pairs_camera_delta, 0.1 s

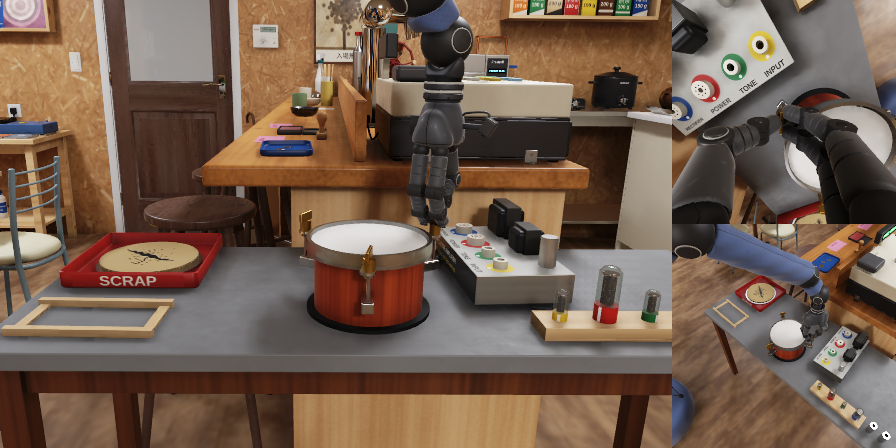R 160 -18 912, -2 96 27, -53 22 -82, 0, tips 0 -15 172, 15 7 177, -15 7 178. Base. Camera 369, 1 -96 -27

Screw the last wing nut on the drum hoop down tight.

position x=+2 y=-2 z=+2 rotation rx=+0.3 ry=+10.3 rz=+2.3 thumb thumb_x=+0 thumb_y=+16 thumb_z=-7 index index_x=+0 index_y=-20 index_z=-10 middle middle_x=+0 middle_y=-23 middle_z=-11 | base forward=+0 left=+0 turn_left=+0.0
